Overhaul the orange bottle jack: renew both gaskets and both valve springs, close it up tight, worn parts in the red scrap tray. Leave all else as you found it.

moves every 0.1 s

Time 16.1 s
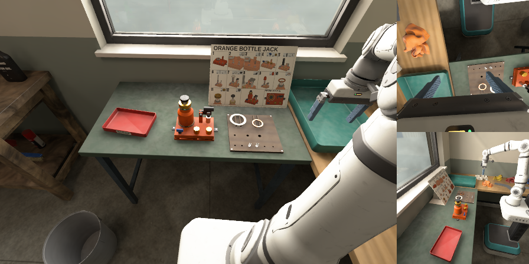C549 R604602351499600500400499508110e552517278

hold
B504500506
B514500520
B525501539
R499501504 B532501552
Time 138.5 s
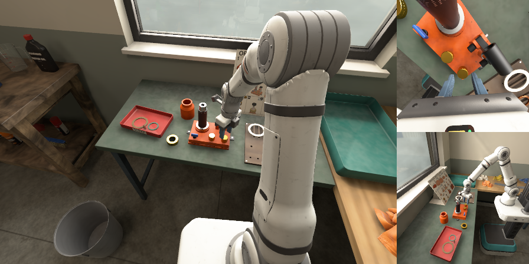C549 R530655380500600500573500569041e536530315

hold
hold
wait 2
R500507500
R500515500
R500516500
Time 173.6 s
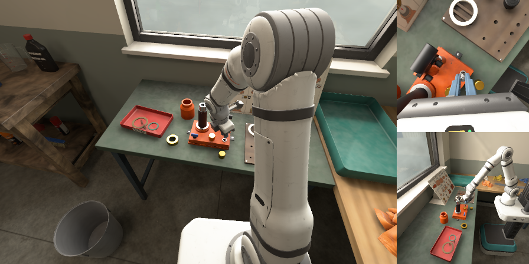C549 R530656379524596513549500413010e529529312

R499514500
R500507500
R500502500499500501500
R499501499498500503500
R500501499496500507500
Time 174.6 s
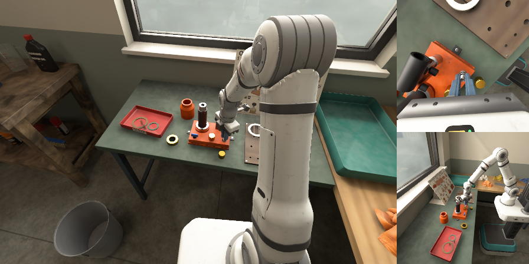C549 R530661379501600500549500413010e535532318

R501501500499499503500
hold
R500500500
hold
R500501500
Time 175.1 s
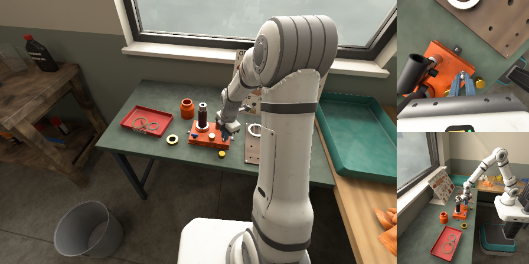C549 R530661380500600500550500413010e536532318

R500503500
R500505500
R500506500
R500506500500501500510
R500504500500501500509
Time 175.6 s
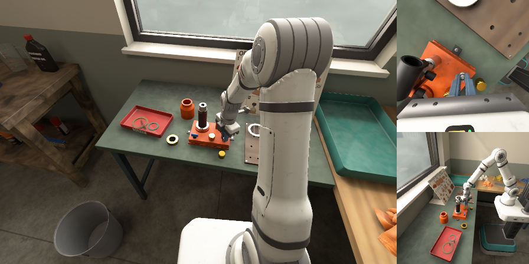C549 R530664380500600500549500413010e535533320

R500501500500500500500
hold
hold
hold
R500491499
R500483499500499500500
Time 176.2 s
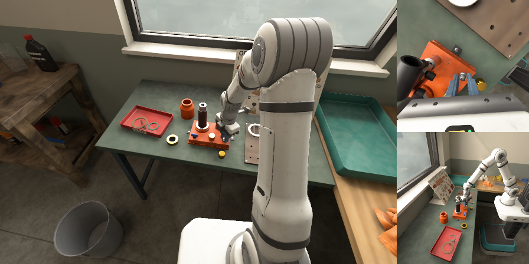C549 R530663379500600500549500413019e535533319

R499479495500496500500
R498481490500492500521
R496491480500486500500
R494502472500481500500
R493509470500480500500
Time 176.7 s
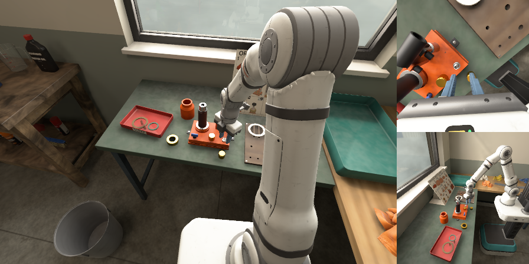C549 R528657372500600500565500424036e535528311

R494512472499482500500
R496514481499488500500
R498514490500495500500
R499509497
hold
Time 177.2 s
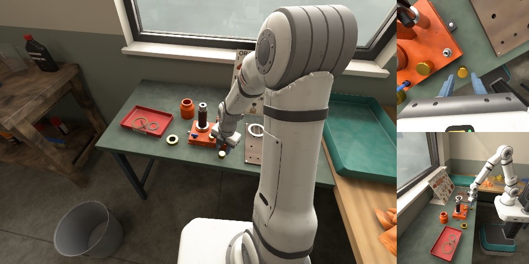C549 R527663363500600500578500438040e534527310

hold
hold
hold
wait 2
R500509500
R500517500
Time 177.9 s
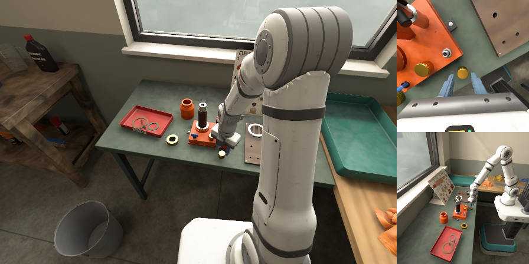C549 R527666363500600500578500437040e534528312

R500519500
R500515500500500500477
R500509500
hold
R500501500
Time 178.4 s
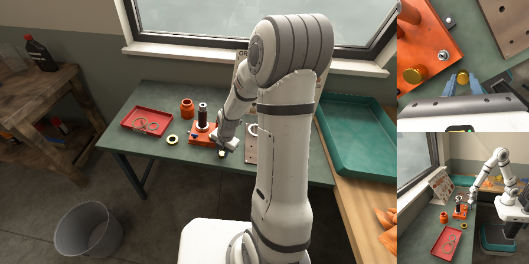C549 R527671363500600500578500437029e533531317

hold
hold
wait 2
R501489501
R501478504500500499500
R502467513502502498500
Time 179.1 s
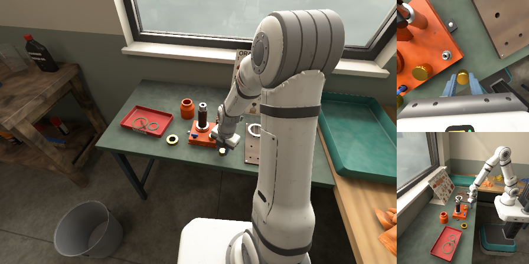C549 R527665365501600500578500437029e533529314

R504463524505504496500
R505466529506506495500
R505476527507506494500
R504492521506505495500
R502506515504503496500
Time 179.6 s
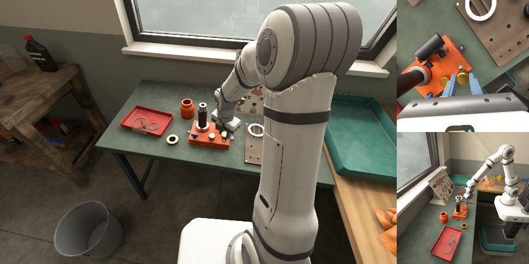C549 R529653378510599510572500430029e533526308

R501516508
R500519503
R500514499
R500507499
R501502500
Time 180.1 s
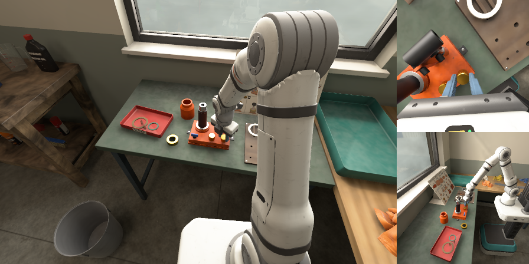C549 R529660379511599511571500430029e532530314

R502501501
R502500502499500501500
R501500502498500502500
R502500502497500503500
R501501501495500505500
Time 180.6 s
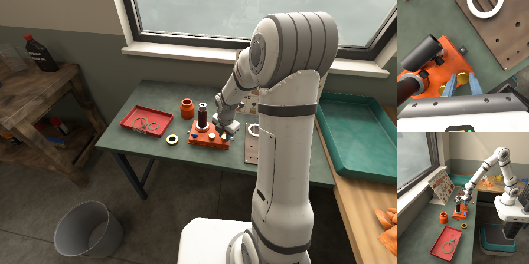C549 R530661379507599507571500430029e533531316

R501501501495500506500
R501501501495500505500
R500501501497500503500
R500501501498500502500
hold
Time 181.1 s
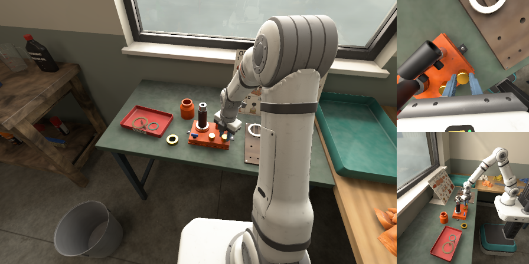C549 R530661380500600500571500430029e535532318

hold
R500501501500525500500
R500501501500550500500
R500501501500560501500
R500501501500560501500
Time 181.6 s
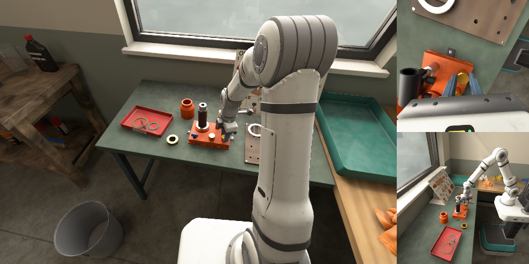C549 R530661380500600500522500402029e535532318

R500501500500561500500
R500501500500561500500
R500501500500561500500
R500501500500561500500
R500501500500561500500
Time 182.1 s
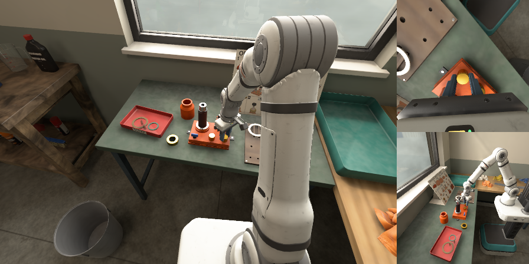C549 R530661380500600500416500446029e535532318

R500501500501561500500
R500501500501561500500
R500501500500561500500
R500501500500561501500
R500501500500561501500
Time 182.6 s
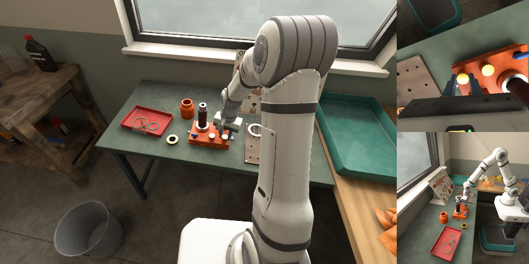C549 R530661380500600500415500552029e536532318

R500501500500561500500
R500500500501561500500
R500500500501560500500
R500500500501560501500
R500500500501560501500
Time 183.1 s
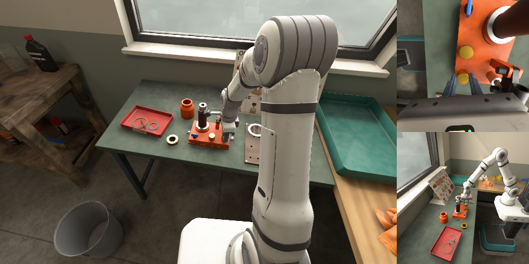C549 R530661379500600500509500600029e535532318

R500500501501561500500
R500500501501561500500
R500500501501556500510
R500500501501536500509
R500500501501510500500
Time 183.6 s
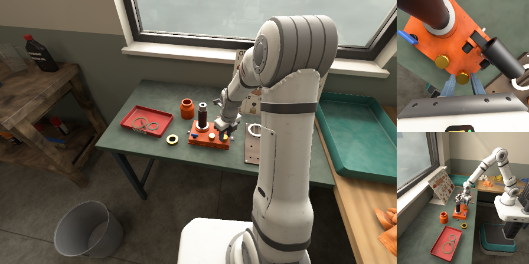C549 R530661380500600500582500557038e535532318

R500500500500478500500
R500499499500453500500
R500500500500442500500
R500500500500440499500
R500500500500440499500
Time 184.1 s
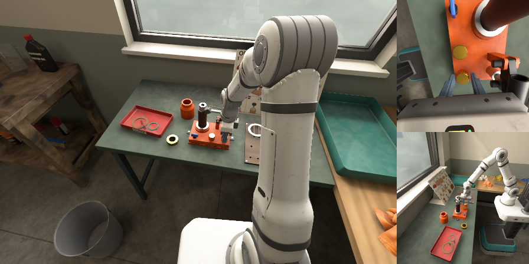C549 R530661380500600500518500598038e535532318

R500500500500440500500
R500500500500440500500
R500500500500440500500
R499499499500439500500
R500499499500439500500
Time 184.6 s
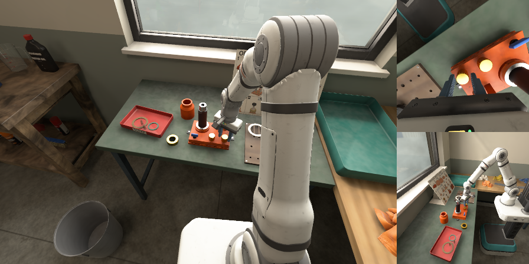C549 R530661380499600500420499560038e536532318

R500500500500440499500
R500500500500440499500
R500500500500440499500
R500500500499440500500
R500500500499439500500
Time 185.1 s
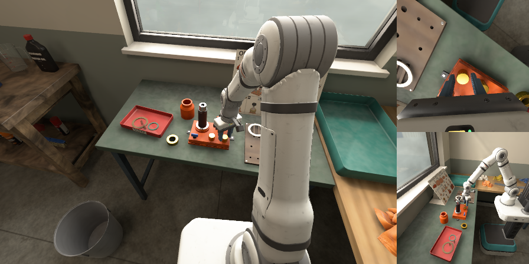C549 R530661380500600499417499445038e535532318

R500500500500439500500
R500499499500440500500
R500499500500440499500
R500500500500440499500
R500500500500440500500
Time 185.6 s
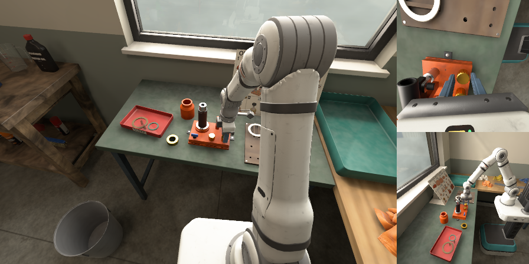C549 R530661379500600499513499401038e535532318

R501500500500440500500
R501500500500443500479
R500500500500464500500
R500500500500490500500
R500500500500522500500
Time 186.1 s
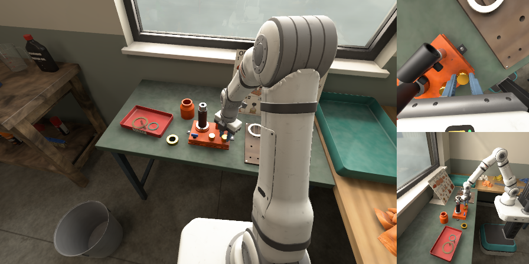C549 R530661380500600500569500428029e535532319

R500500500500547500500
R499500500500558500500
R499500500501560500500
R499500500501560500500
R499500500500560501500
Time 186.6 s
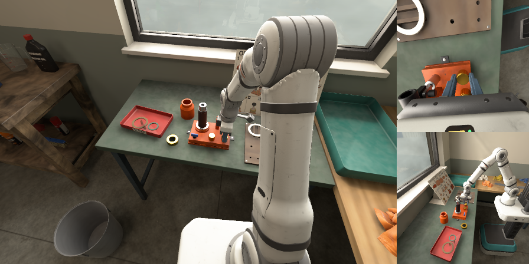C549 R530661379500600499467500406029e535532318

R499500501501561501500
R499500501501561500500
R499500501500560500500
R500500501501560500500
R500500501501561500500
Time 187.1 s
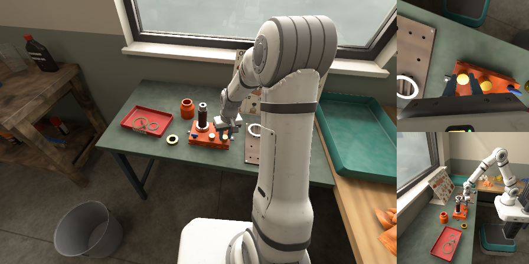C549 R530661379500600499403500477029e535532319

R500500501501561501500
R500500501501560500500
R500500501501560500500
R500500501500560501500
R500500501500560501500
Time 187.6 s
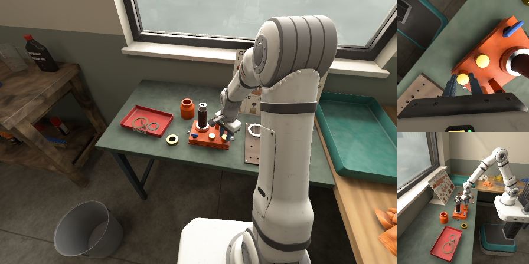C549 R530661379500600499445500584029e535532319

R501500501501561500500
R501500501501561500500
R501500501501560500500
R501500501501560500500
R501500500501561500500
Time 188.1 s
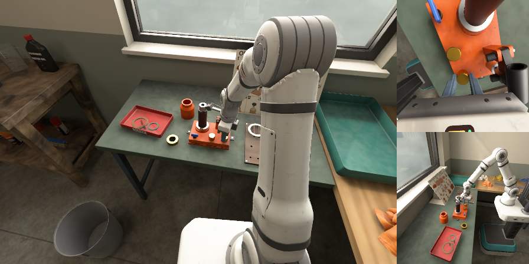C549 R530661380500600500551500586029e535532319

R501500500501557500510
R501500500501536500508
R501500500501514500500
hold
hold
R499499500
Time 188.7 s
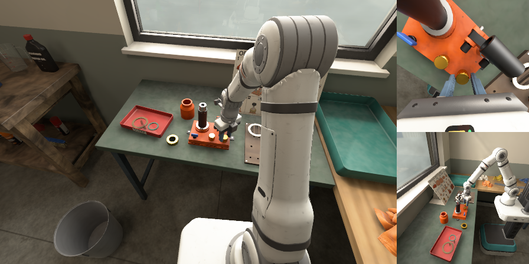C549 R530662380500600500583500556037e536532318

hold
hold
hold
R500500500500476500500
R500500500500451499500
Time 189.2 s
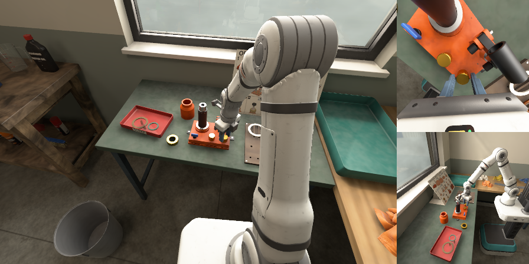C549 R530661380500600501567500574037e535532318

R500500500500440499500
R500500500499440500500
R500500500499440500500
R500500500500440500500
R500500499500439500500
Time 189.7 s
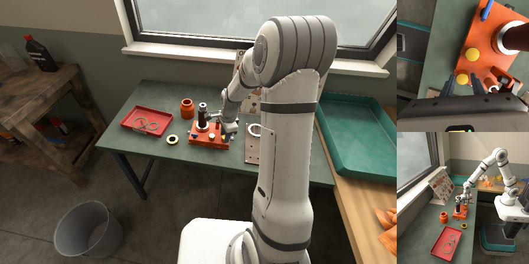C549 R530662380500600500464500593037e535532319

R500499499500439500500
R500500500500440499500
R500500500500440499500
R500500500500440500500
R501500500500440500500
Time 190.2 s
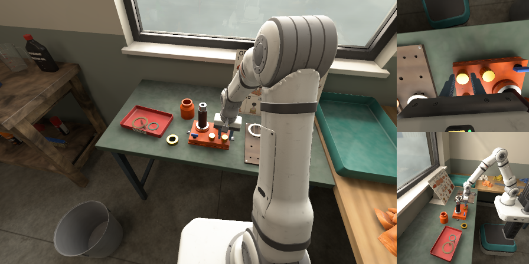C549 R530662380500600500400500509037e535532318

R500500500500440500500
R500499500500439499500
R500499500500439499500
R500500499500440500500
R500500500499440500500
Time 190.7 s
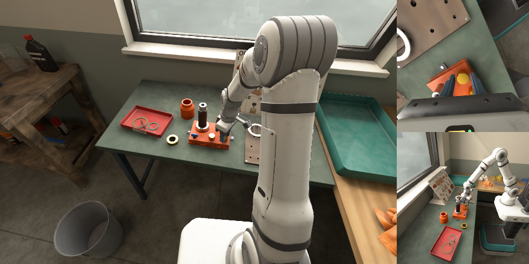C549 R530662379500600500448500414037e536532318

R500500500500440499500
R500500500500440499500
R500500499500440500500
R500500500500439500500
R500500500500443500480
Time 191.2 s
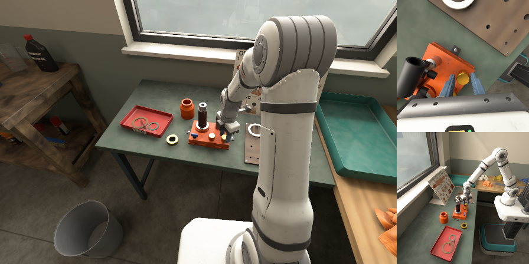C549 R530662380500600500554500416037e535532319

R500499500500464500500
R500499500500490500500
R500500500500522500500
R500500500500547500500
R500500500500558500500
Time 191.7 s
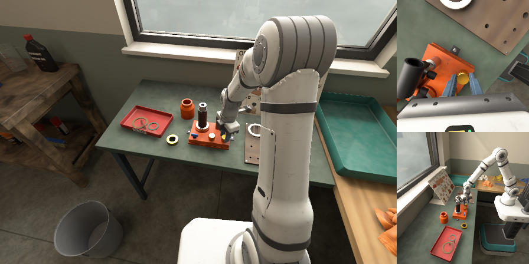C549 R530662379500600500532500405029e535532319

R500500500500560500500
R500500500500561500500
R500500500500561500500
R500500500501560500500
R500500500501560500500
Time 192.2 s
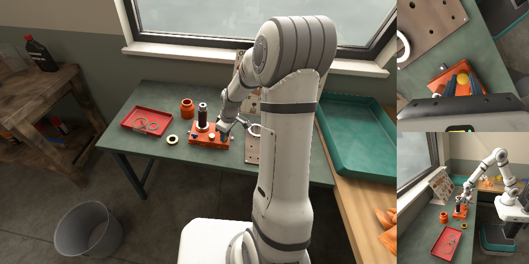C549 R530662379500600500430500429029e535532319

R500500501500560500500
R500500501500561500500
R500500501501561500500
R500500501501560500500
R500500501501560500500
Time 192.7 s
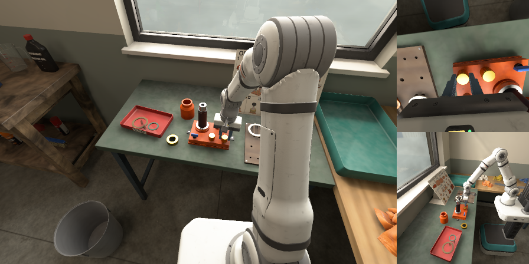C549 R530662379500600500405500532029e535533319

R500500501501560500500
R500500501501560500500
R500500501501561500500
R500500501501561500500
R500500501501560501500
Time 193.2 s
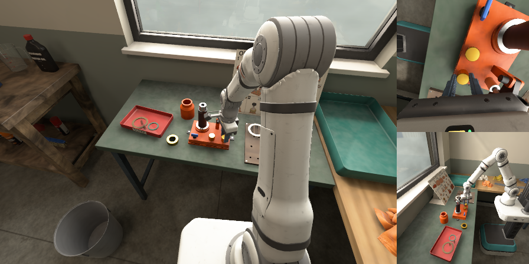C549 R530662379500600500487500599029e535533319

R500500501501560501500
R500500501501560500500
R500500500501561500500
R500500500501557500510
R500500500501536500508
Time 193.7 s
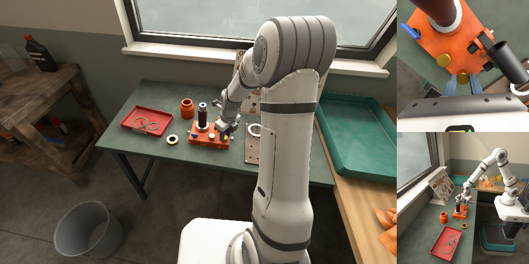C549 R530662379500600500580500560031e535533319

R500500500501510500500
R500500500500478500500
R500499500500453499500
R500500500500442499500
R500500500500440500500
